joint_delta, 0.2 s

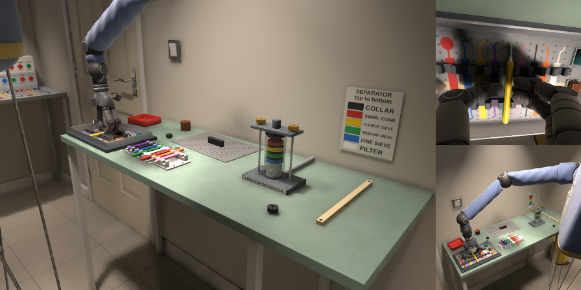R joints 81 9 -116 70 -67 2 -81, 805 -12 863, -8 -9 -99, -59 -80 12, 15, tips 0 -19 158, 15 18 160, -15 18 160. Torso joints 932. Base. Camera -481 -653 1267, 94 12 -32, 13 -99 0

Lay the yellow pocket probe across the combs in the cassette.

R503427456404432573481498t500502500i500498500m500498500
